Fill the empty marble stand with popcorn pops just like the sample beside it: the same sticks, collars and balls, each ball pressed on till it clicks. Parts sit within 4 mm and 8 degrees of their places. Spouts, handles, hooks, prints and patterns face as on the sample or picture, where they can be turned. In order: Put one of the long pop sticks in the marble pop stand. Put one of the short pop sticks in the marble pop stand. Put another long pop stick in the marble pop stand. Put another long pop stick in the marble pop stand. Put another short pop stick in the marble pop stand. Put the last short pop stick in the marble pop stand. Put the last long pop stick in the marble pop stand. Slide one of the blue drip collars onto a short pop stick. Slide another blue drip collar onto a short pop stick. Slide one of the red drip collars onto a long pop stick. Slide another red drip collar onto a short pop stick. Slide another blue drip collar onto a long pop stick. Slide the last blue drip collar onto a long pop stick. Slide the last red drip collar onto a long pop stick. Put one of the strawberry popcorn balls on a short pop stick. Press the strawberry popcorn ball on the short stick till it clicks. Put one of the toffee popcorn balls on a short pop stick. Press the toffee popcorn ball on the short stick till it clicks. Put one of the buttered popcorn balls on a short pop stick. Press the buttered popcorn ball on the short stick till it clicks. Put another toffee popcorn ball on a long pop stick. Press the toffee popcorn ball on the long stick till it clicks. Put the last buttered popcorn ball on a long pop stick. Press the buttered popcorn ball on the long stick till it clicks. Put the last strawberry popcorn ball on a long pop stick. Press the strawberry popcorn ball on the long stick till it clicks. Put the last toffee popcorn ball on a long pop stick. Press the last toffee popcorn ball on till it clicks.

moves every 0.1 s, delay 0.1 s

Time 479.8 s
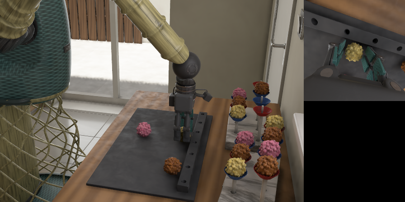C524 R526646521500600501476501403056e446502498

hold
hold
hold
R501495500
R501488501
R503477503e489492497
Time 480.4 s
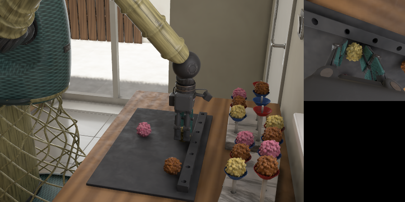C524 R526646521500600501476501403048e446501498

R508467505
R516461509
R524460515
R531463519e507495513
R535468521
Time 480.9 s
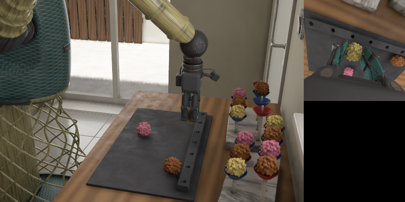C524 R533628525501600501476501403048e442495501

R537473521
R539474523
R540476524
R541478525e524508521
R541480524
